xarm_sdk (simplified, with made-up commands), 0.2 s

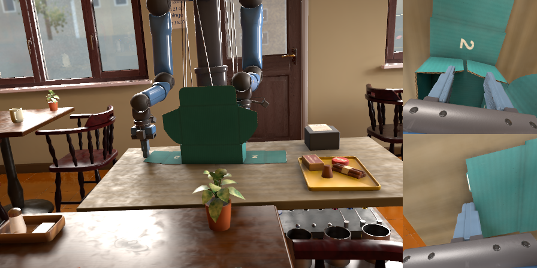R 416 -273 19, 0 0 -100, 12 99 0, 0. L 470 139 84, 7 0 -100, 99 -12 7, 53. Base. Camera 1863 86 484, -96 -8 -26, -6 100 -7
right.set_servo_cartesian([416.4, -273.1, 19.0, 179.7, 0.1, 172.9])
right.set_gripper_position(0)
left.set_servo_cartesian([470.2, 138.5, 84.2, 175.9, -0.4, 83.0])
left.set_gripper_position(475)
base.move(0.0, 0.0, 0.0)

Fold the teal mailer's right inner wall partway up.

right.set_servo_cartesian([418.9, -268.3, 34.6, 171.8, -0.3, 172.9])
right.set_gripper_position(7)
left.set_servo_cartesian([470.1, 138.4, 70.1, 175.0, 0.0, 83.0])
left.set_gripper_position(474)
base.move(0.0, 0.1, 0.0)
